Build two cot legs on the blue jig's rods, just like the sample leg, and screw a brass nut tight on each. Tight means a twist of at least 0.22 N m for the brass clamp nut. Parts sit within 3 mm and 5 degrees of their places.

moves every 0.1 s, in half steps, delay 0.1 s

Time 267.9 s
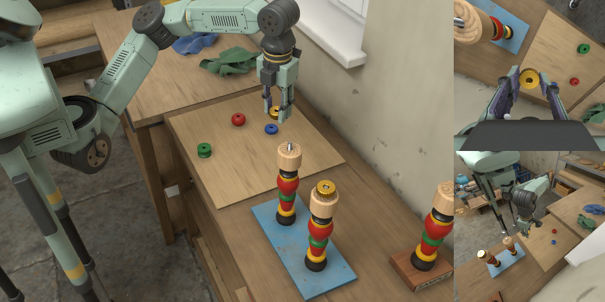C543 R520668469500600500421500561036e447632515

R504472458500464500500e518482473
R504474458500462500500e525496474
R506476458500462500500e524494472
R506476458500464500500e519486470
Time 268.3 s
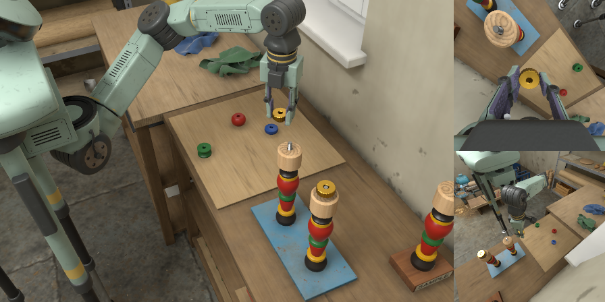C543 R521662459500600500407500536036e452629510

R506472456500462500500e524494471
R506474458499462498500e525496470
R506476458500462500500e519488468
R504474458500462500500
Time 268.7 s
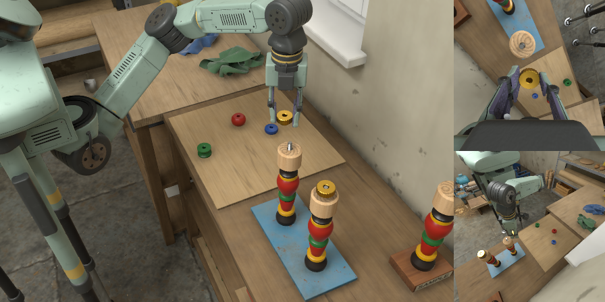C543 R523656449500600500400500505036e458627501

R506472456500462500500
R506474458499464498500e513484464
R505480466499472498500e514496474
R502486476500480500500e512500481
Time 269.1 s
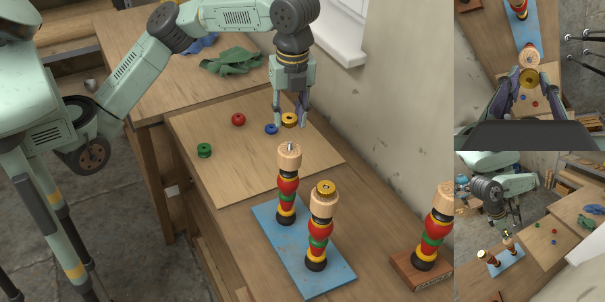C543 R525652441500600500402500481036e460623495

R500492487500488500500
hold
hold
hold
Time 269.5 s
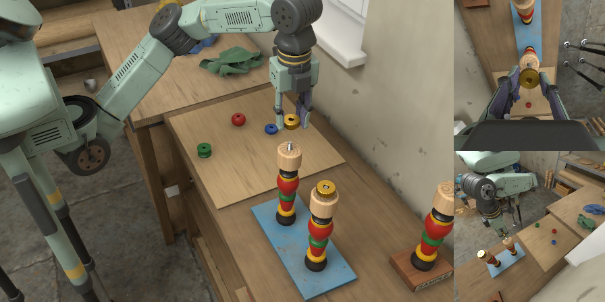C543 R525650438501600500404501471036e462623493

hold
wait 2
R500510500
R501522497
R501538497
